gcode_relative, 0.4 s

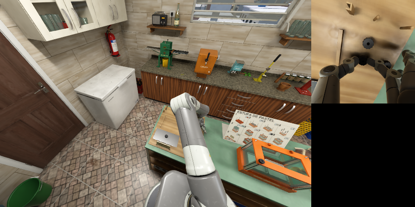R 647 19 35, 0 -1 -100, 17 -98 2, 19, tips 0 -23 175, 30 107 170, 0 19 177, -30 109 170. Base. Camera 16 184 933, 66 24 -72, 34 -94 0

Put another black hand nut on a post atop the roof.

G91 G1 X-10.7 Y-28.0 Z32.7 A0.0 B-0.1 C6.6 S4.3
M100 (index) 0.0 -5.0 2.5
M100 (ring) 0.0 -4.7 2.4
